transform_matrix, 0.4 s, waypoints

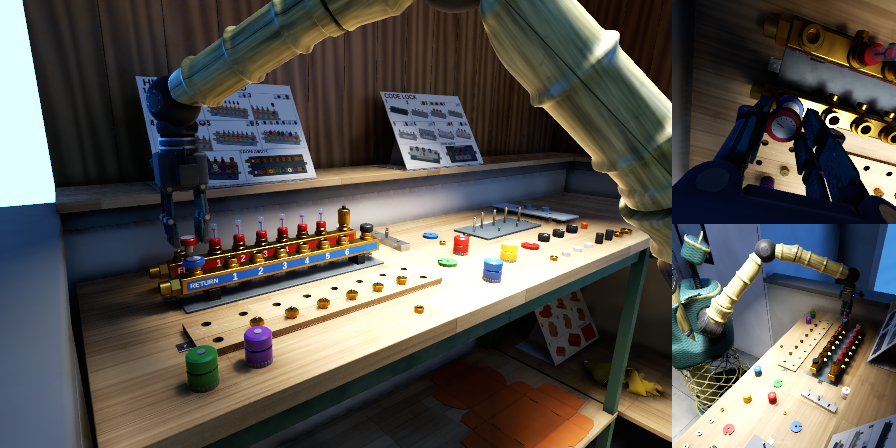R 868 -397 1023, -1 0 -100, -78 -62 0, 37. Base. Camera 555 281 1218, 6 -97 -25, -100 -6 0
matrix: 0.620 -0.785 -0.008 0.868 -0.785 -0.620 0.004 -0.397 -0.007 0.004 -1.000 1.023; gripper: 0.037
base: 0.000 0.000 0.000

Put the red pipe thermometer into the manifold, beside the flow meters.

matrix: 0.614 -0.790 0.002 0.915 -0.790 -0.614 0.001 -0.468 0.000 -0.002 -1.000 1.015; gripper: 0.001
base: 0.000 0.000 -0.001
